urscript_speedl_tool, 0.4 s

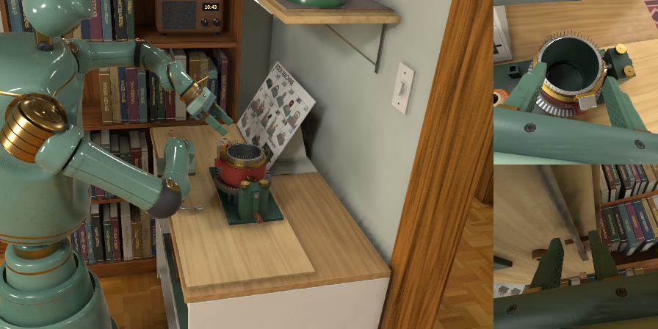R -184 844 1441, -16 77 62, -97 0 -24, 30. L -26 642 1410, 75 65 -13, -17 0 -99, 66. Base. Camera 882, 3 48 88, 100 -6 0

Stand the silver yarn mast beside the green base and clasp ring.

speedl(in_tool([0.008, -0.001, 0.019, 0.00, 0.00, 0.00]), a=5) # right
rq_move(184) # right
speedl(in_tool([0.000, 0.000, 0.000, 0.00, 0.00, 0.00]), a=5) # left
rq_move(103) # left
set_base([0.000, 0.000, 0.000])
